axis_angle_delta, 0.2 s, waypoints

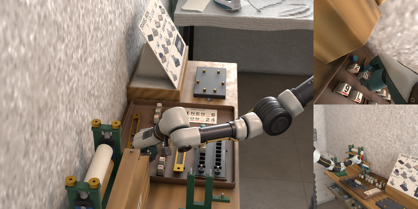R 651 -391 896, -15 -23 -96, 85 -52 -1, 5, tips 15 32 124, 16 60 125, 7 44 70, -10 40 62, -21 39 56. Base. Camera 1086 721 1874, -33 -77 -54, -92 40 -1

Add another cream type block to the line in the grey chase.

position: 0.0 0.1 0.5; gripper: 0.0; thumb: 0.1 1.1 -0.3; index: 0.2 -1.1 -0.4; middle: 0.0 0.0 -0.3; ring: 0.0 0.0 -0.3; little: 0.1 0.1 -0.1
base: 0.0 0.0 0.0
